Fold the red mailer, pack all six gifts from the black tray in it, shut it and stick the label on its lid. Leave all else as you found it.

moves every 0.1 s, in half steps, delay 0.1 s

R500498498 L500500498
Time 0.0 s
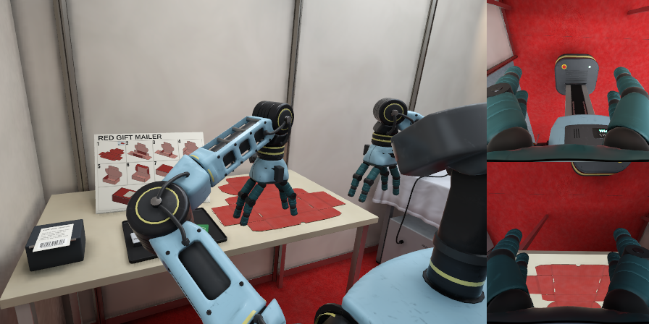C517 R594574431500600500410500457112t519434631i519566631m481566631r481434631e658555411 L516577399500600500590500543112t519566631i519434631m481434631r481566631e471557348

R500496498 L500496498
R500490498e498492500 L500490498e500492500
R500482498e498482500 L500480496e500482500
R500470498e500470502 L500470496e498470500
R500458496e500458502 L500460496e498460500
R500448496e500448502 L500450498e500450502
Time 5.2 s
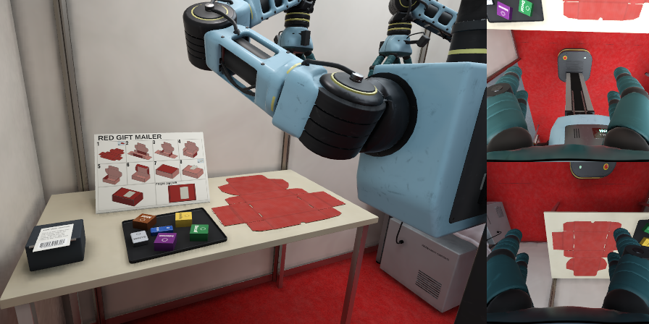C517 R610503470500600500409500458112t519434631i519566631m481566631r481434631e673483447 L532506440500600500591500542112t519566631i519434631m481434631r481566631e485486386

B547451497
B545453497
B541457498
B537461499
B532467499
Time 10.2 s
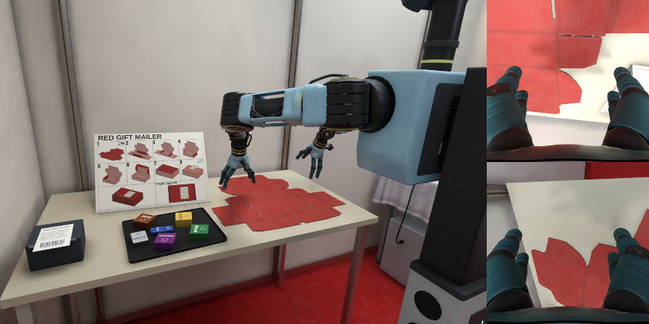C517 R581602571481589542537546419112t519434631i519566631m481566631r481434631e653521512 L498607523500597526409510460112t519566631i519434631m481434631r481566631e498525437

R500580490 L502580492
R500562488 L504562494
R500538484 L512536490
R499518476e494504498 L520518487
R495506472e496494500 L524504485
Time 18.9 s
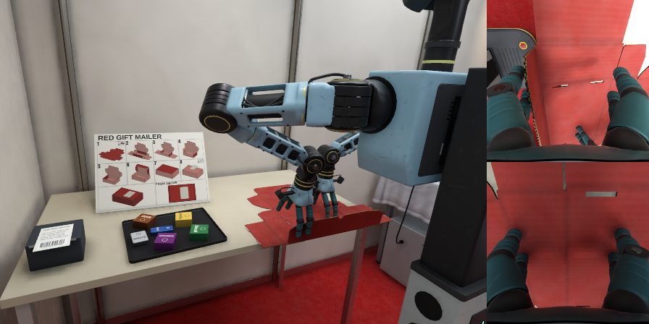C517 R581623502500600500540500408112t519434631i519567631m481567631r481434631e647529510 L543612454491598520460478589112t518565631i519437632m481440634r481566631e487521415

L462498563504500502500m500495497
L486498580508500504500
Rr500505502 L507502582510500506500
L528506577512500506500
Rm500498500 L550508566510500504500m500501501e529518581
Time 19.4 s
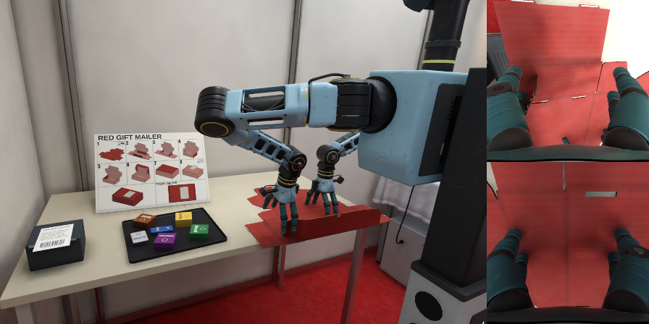C517 R581623502500600500540500408112t519434631i519566631m481566631r481434631e647529510 L534613464491598520460478589112t518565631i519434631m481432629r481566631e486523412

L566508552508500502500m500502502e535522581
L577504532m500503502e540522577
Rm500498501 L584500513e538522567
Ri500496502 L584498491m500503501
Rt499504501 L577498478
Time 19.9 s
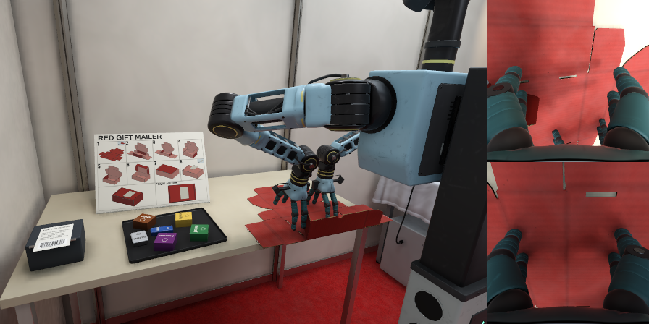C517 R581623502500600500540500408112t519434631i519567631m481566630r481434631e647529510 L546614473489596524461473588112t518565631i519434631m481433631r481566631e492527427

Ri500495502 L555500478
hold
L512500492m500499500
Rm500497502 L504500496500500500500m500498500
Lm500498499
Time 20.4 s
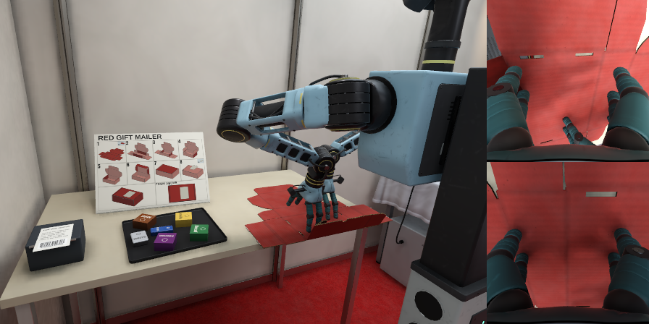C517 R581623502500600500540500408112t519434631i519566631m481566631r481434631e647530510 L556614471489596525461473588112t518565631i519434631m481436632r481566631e497530433

Rt499504502 Lm500497499
Ri500495502
Lm500497499
Lt500499500i500502500m500500499r500498500
L494480498t500489500i500512500m500511499r500488500
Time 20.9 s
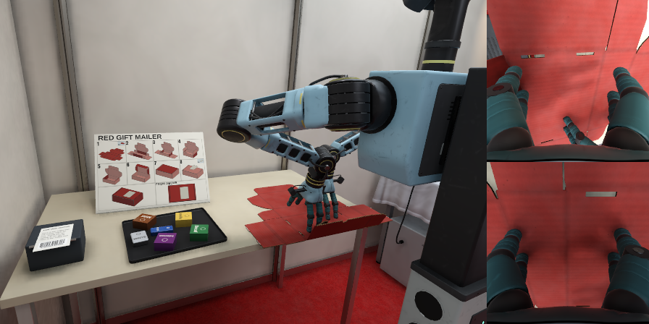C517 R581623502500600500540500408112t519434631i519566631m481566631r481434631e647530510 L556614470489596525461473588112t518565631i519434631m481435632r481566631e497530433

Rm500497501 L488452498r500488500
L478418495t500490499i500510499m500510499r500489499
L468394493500498500500t500490499i500510499m500511499r500489499e463436459
Ri500495502 L440410488501478482500t500489500i500510500m500512500r500489500e445442404
L408444483501450456500t500488500i500512500m500512500r500488500e435462334
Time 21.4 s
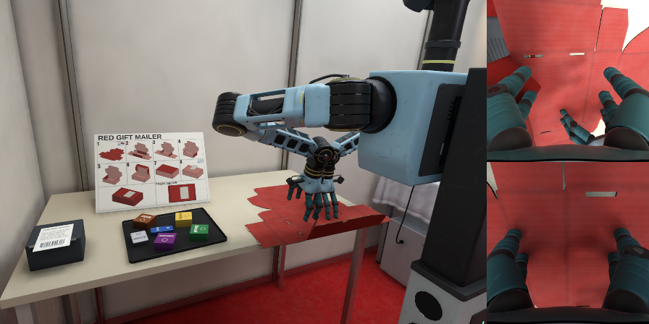C517 R581623502500600500540500408112t519434631i519566631m481566631r481434631e647530510 L553603470489596525461472588088t518552631i519448631m481448631r481552631e493524429

L387486466500426434500t500498500i500501500m500502500r500498500e441484274
Rm500497501 L382512442498414422500t500492500i500513500m500513500r500486500e470492251
Rr500506503 L395530417492410420500t500496500i500504500m500505500r500495500
L415538397486412422500i500504500m500504500
R504496496 L430544386478414421500i500501500
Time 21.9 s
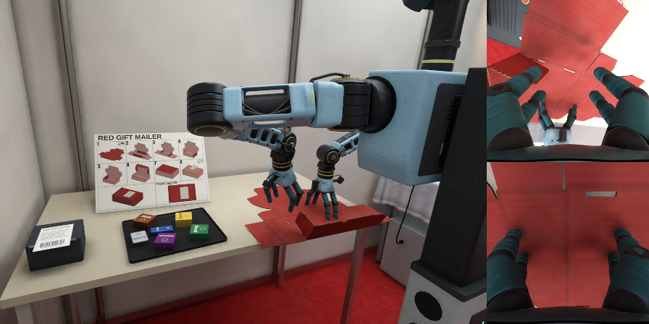C517 R581623502500600500540500408112t519434631i519566631m481566631r481434631e647529510 L535599461518595525421499561062t518539631i519461632m481463631r481537631e484520390

R504466496i500495502r500506502 L436548378472416421500
R513452478 L432550378463416419500e545490399
R523452455t500501500i500499500m500500499r500503500 L430552378457418417500e526494445
R538468429t501497499i500503499m500502499r500497499 L437562394459430417500e498506502
R545484417r500495498e516484504 L447578416466446423500
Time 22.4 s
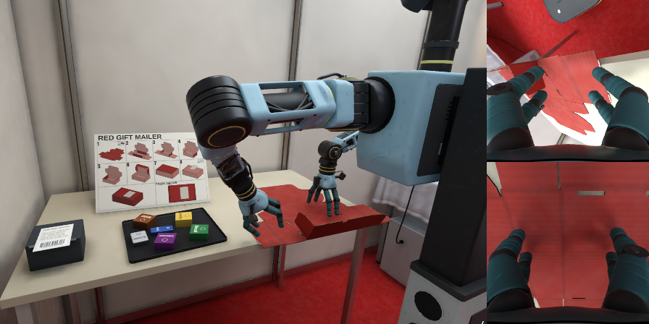C517 R582618499500600500541500409108t518438633i519562633m481564632r481439633e649526511 L521609437553581527416554504061t518538631i519462632m481462631r481538631e492517362

R540510423i500503499 L460602451482464435500e463552607
R532536441i500502499 L471624481498480450500e466594637
R521552463 L484638503509490458500
R513554480 L492644514515494464500
R506540490 L500618514515496474500
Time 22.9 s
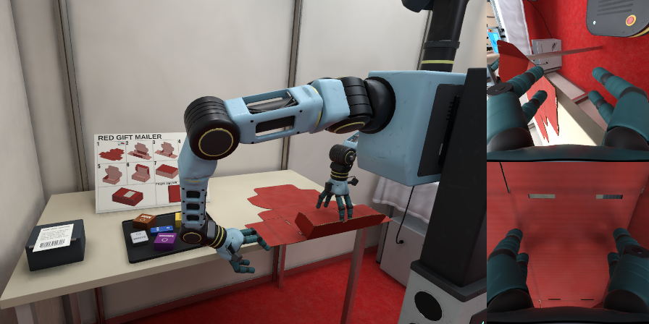C517 R589620486500600500541500409112t519435632i519566631m481566631r481434631e651527511 L514629426577554532451584478060t518538631i519462632m481462631r481538631e486529381

R504524494 L506574510510498484500
R506518496 L506534506506498494500
hold
Rm500501500
Rr500502501
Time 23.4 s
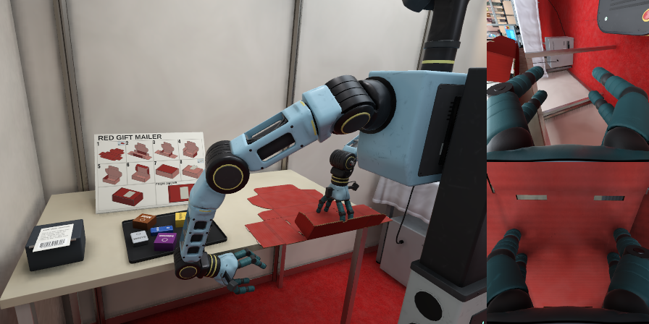C517 R589623485500600500541500409112t519433631i519566631m481565631r481432630e650529511 L513643428583542537462591483060t518538631i519462632m481462631r481538631e493549395

Ri500501500r500503501
hold
Rt499502500
Rm500502500
Rt499503501r500504502
L504498500
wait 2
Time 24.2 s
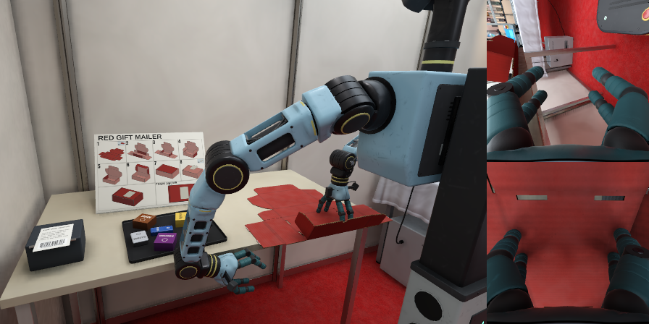C517 R589623485500600500541500409112t518433631i519566631m481566632r481433631e650529511 L513644428583542537462591483060t518538631i519462632m481462631r481538631e493549395

Rt500503501
Rm500501499r500504502
L502498500
Rr500505502
L506498502
Rt500503502 L526492513
L545486521
L549470524498500502500
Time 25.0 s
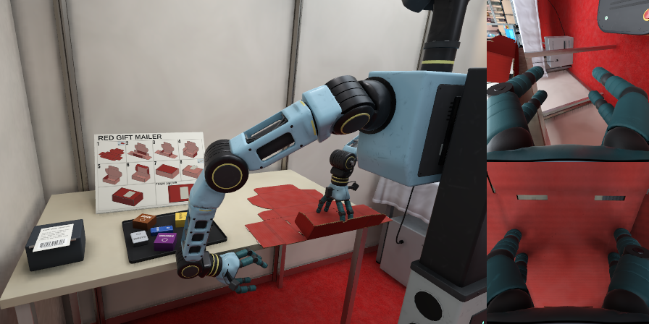C517 R589623486500600500541500409112t519434631i519566631m481566631r481433631e650529511 L515643429583542537462591483060t518538631i519462632m481462631r481538631e493549395

L537456517498500504500
Rr500505501 L520440511498500506500
L508428504496500510500
Rr500506501 L504420504494500516500
Rm500501500 L506414504489502524500
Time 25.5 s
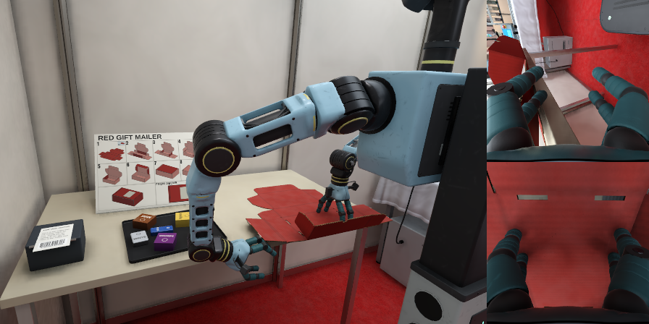C517 R589623486500600500541500409112t519434631i519566631m481566631r481434631e650529511 L521633432581547536458588481060t518538631i519462632m481463631r481538631e488538389

L512410508487502532500m500499500
Rr500505502 L515408516485500536500
L521410531483500541500
Rr500505503 L525414547481500545500m500498500
L528418559481500547500
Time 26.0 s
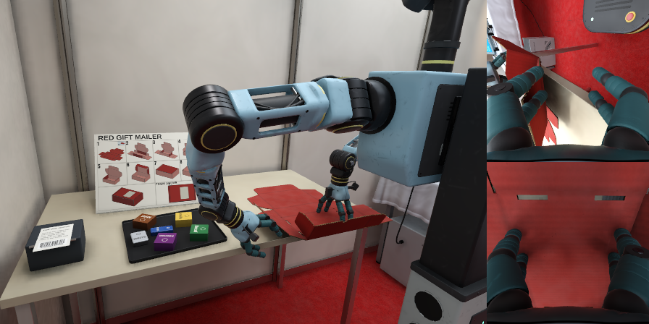C517 R589623486500600500541500409112t519434631i519566631m481566631r481434630e650529511 L523617434568568529438574472060t518538631i519462632m481463631r481538631e488521372

L528420565480500549500
Rt499504501 L530428571481500545500m500498500
L534436575483500541500
L544446573487498534500
Rt500503501r500506502 L556452566491498528500
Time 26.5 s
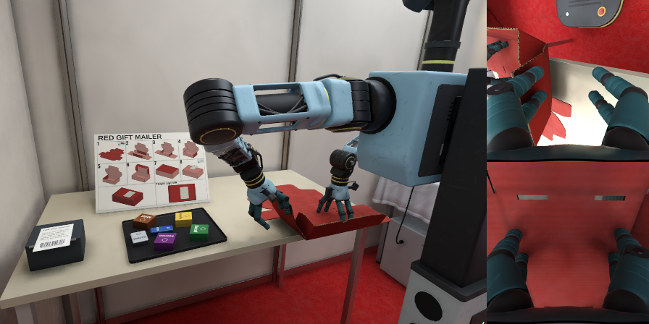C517 R589623486500600500541500409112t518434631i519566631m481566631r481434631e650529511 L528602447544588518419547465060t518538631i519462632m481462631r481538631e488518371

L570460556493498522500
L575470546494498516500i500500499e483510594
L559482530496498510500
Ri500499500
L516496504500500502500i500499500m500499500
